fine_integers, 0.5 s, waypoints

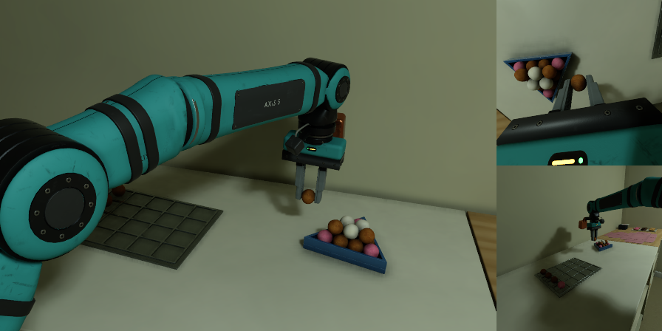R 957 -75 100, 0 0 -100, -24 97 0, 27. Camera 166 -444 558, 76 50 -42, 56 -83 5
95662,-7471,10035,3839,-31177,-48,2693

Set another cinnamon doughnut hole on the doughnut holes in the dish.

100994,-16445,9304,1853,-31394,-59,2649
